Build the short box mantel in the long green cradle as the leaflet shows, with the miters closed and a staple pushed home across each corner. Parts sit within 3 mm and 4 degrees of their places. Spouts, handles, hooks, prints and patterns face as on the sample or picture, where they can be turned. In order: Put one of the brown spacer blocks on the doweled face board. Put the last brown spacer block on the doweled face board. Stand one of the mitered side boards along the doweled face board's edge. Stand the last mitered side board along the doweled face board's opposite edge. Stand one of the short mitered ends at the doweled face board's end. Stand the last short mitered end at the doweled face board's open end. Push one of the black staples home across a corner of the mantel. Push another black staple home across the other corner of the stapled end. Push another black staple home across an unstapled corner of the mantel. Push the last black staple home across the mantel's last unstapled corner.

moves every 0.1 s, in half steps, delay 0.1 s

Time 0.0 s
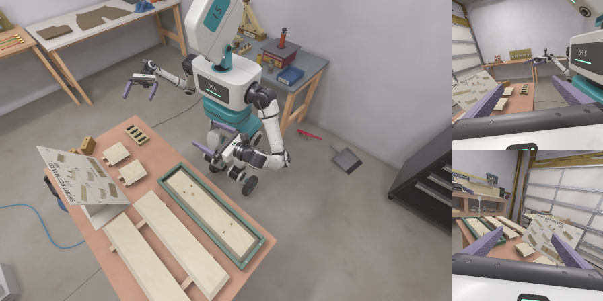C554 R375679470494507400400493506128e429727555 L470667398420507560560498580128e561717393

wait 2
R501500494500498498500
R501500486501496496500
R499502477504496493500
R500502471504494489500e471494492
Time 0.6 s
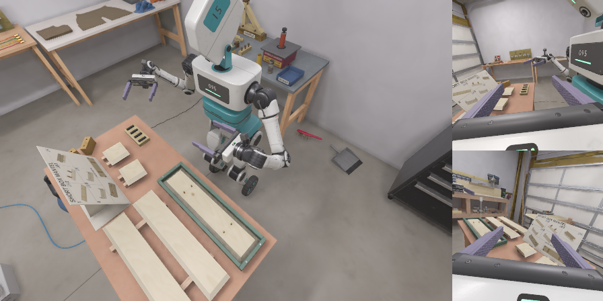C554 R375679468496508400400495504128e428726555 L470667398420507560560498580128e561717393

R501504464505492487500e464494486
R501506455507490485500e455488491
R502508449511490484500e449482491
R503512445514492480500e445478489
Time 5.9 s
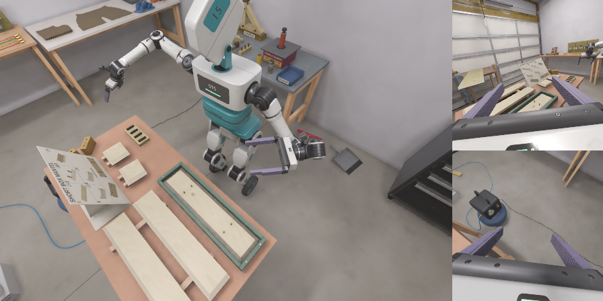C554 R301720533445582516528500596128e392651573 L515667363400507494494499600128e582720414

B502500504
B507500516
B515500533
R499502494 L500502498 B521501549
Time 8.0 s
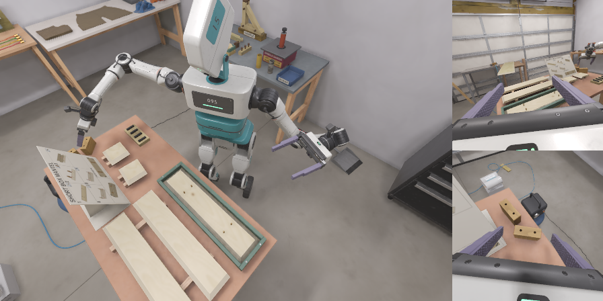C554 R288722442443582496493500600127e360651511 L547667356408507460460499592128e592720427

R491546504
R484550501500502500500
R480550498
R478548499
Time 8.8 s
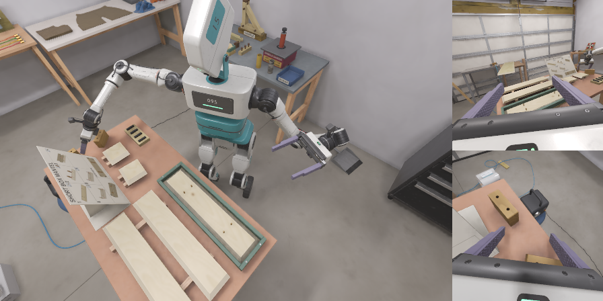C554 R280742442443582496494500600119e356659504 L547667356408507460460499592128e592720427

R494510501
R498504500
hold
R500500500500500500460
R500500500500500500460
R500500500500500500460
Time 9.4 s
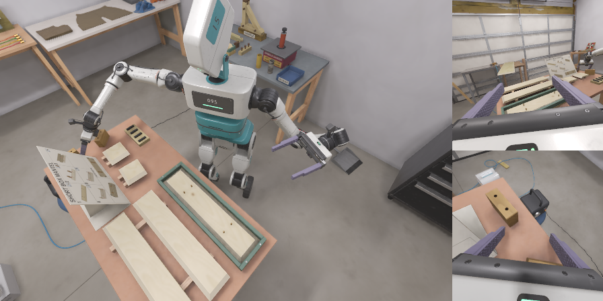C554 R279743442443582496494500600119e356659503 L547667356408507460460499592128e592720427

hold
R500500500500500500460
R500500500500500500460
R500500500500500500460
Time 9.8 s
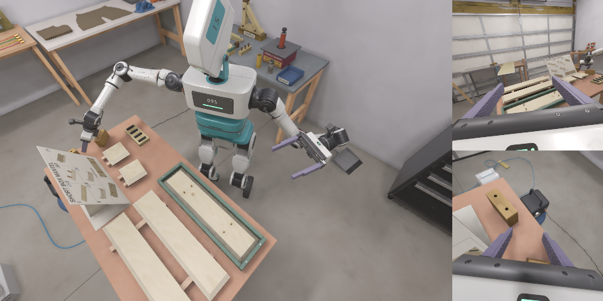C554 R279743442443582496494500600079e356659503 L547667356408507460460499592128e592720427

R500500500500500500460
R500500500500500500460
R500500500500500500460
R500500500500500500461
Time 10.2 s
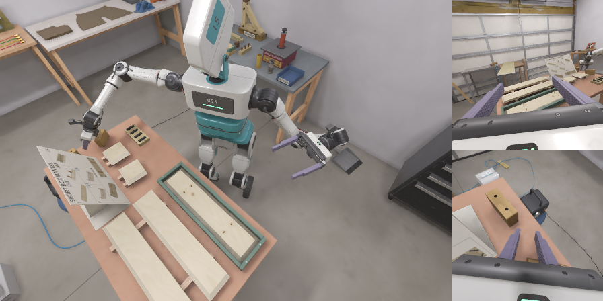C554 R279743442443582496494500600039e356659503 L547667356408507460460499592128e592720427

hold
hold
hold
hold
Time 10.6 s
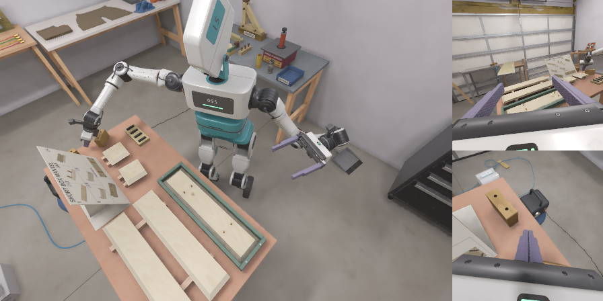C554 R279743442443582496494500600000e356659503 L547667356408507460460499592128e592720427

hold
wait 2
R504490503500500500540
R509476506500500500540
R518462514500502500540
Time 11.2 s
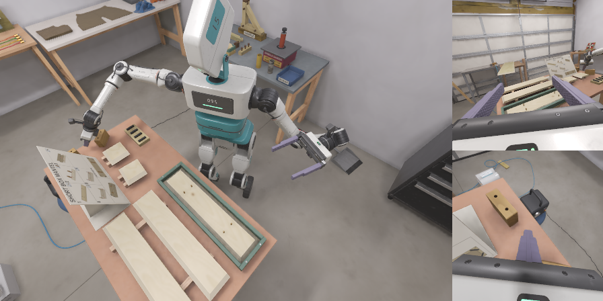C554 R280741442443582496494500600000e356659503 L547667356408507460460499592128e592720427

R528454522500504500540
R543456529500504500540
R554460536500502500540
R562468535500502500540
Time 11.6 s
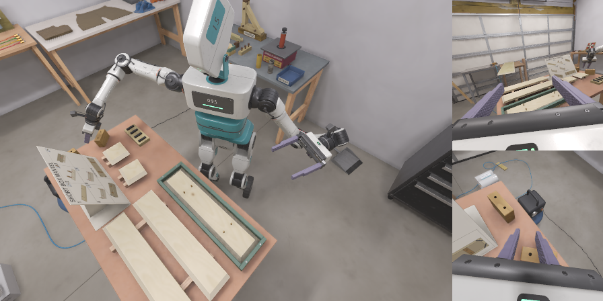C554 R288732448442582498496500600052e359651510 L547667356408507460460499592128e592720427

R564474534500504500540
R557486530500504498537e526476534
R548496526500504498500e521482527
R531502519
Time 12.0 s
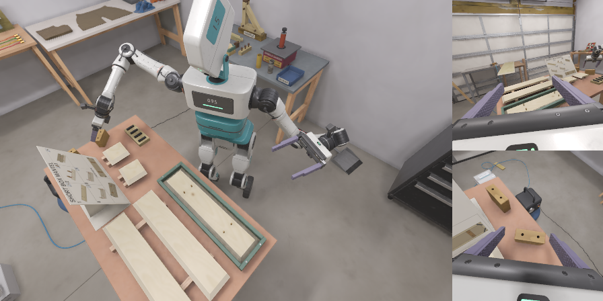C554 R301727455442582499498500600119e366643519 L547667356408507460460498592128e592720427

R514506513
hold
hold
R500500500
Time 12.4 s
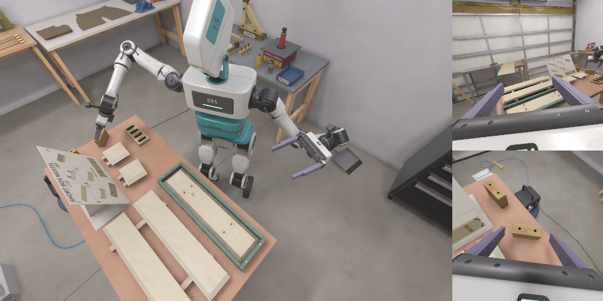C554 R304728457443582499499500600119e368640521 L547667356408507460460499592128e592720427

hold
R500502500
R496506499
R492514500
R486528499
R480538498
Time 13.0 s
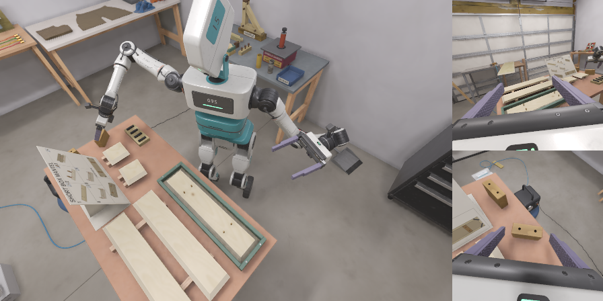C554 R303729457443582499499500600119e367641520 L547667356408507460460498592128e592720427

R478542499
R478540499
R482534500
R486528499
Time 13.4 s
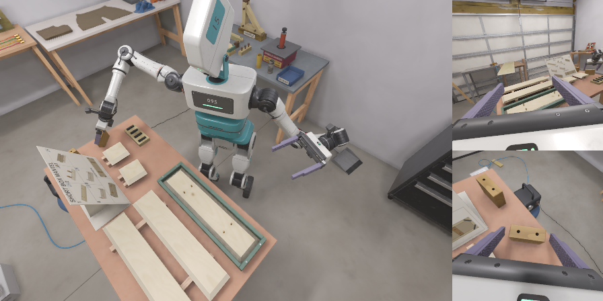C554 R298739457443582499499500600119e363646516 L547667356408507460460499592128e592720427

R488518500
R494512501
hold
hold
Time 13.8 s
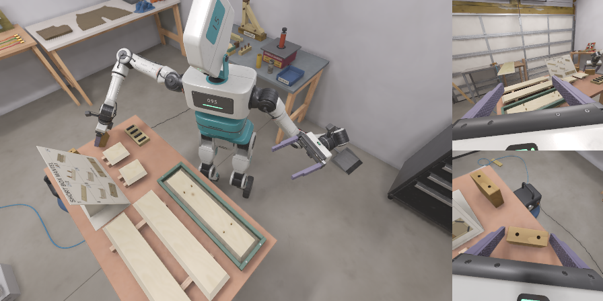C554 R296743457443582499499500600119e362647514 L547667356408507460460499592128e592720427

hold
R498500498500502500460
R498500498500502500460
R500500500500500500460
hold
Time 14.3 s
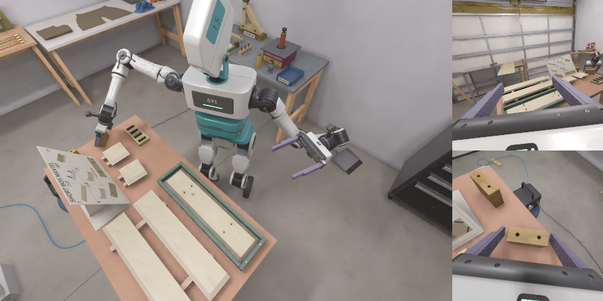C554 R295743457443582500500500600119e362648514 L547667356408507460460499592128e592720427

hold
R500500500500500500460
R500500500500500500490
R500500500500500500490
R500500500500500500490
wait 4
R500490500
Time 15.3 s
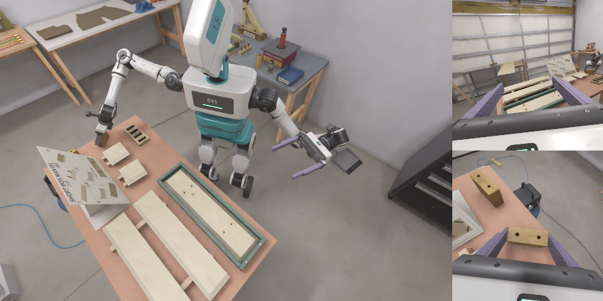C554 R296743457443582500499500600095e362647514 L547667356408507460460499592128e592720427

R502478498500498500500
R510460490500490500500
R520446482500484500500
R532440464500476500500
